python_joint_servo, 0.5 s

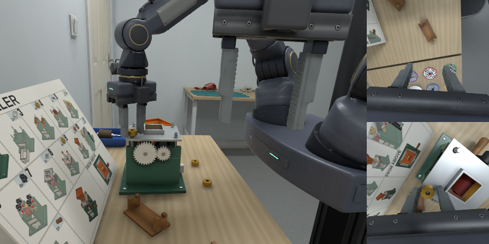R joints -36 55 -22 81 -2 53 74, 520 -22 159, 0 -1 -100, -79 -62 0, 36. L joints 36 5 27 107 -24 67 -105, 374 331 292, 0 0 -100, -96 27 0, 60. Torso joints 529. Base. Camera 490 552 345, -16 -95 -27, -99 15 6
right.servo_j([-0.621, 0.957, -0.380, 1.416, -0.027, 0.934, 1.300])
right.gripper.move(0.036)
left.servo_j([0.626, 0.093, 0.476, 1.873, -0.424, 1.165, -1.834])
left.gripper.move(0.060)
torso.move(0.529)
base.move(0.000, 0.000, 0.000)

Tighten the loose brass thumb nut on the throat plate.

right.servo_j([-0.457, 0.929, -0.113, 1.409, -0.292, 0.965, 0.359])
